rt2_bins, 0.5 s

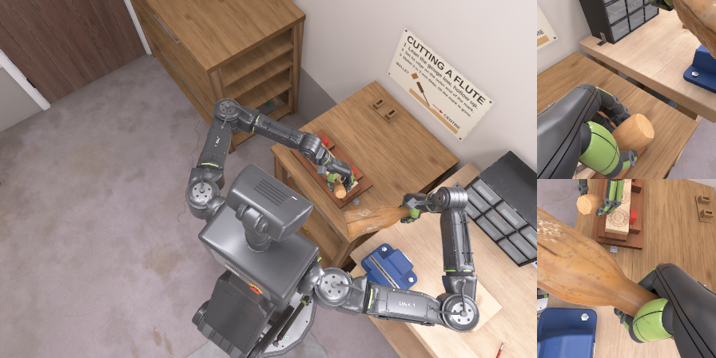R 399 -304 1067, -40 -15 -90, 60 70 -38, 0, tips 15 47 120, 22 49 125, 5 44 122, -12 47 122, -27 48 108. L 404 -65 989, -31 -30 -90, -69 73 0, 32, tips 7 -22 124, 20 -69 125, 5 -70 125, -13 -68 122, -27 -67 109. Base. Camera -173 -203 2278, 33 26 -91, 59 -81 -2

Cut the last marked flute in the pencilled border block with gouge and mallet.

0 128 128 128 128 128 128 255 128 128 129 128 128 127 128 128 128 128 128 128 128 128 128 127 127 125 130 132 135 210 127 128 128 128 128 128 128 128 128 128 128 128 128 128 128 128 128 128
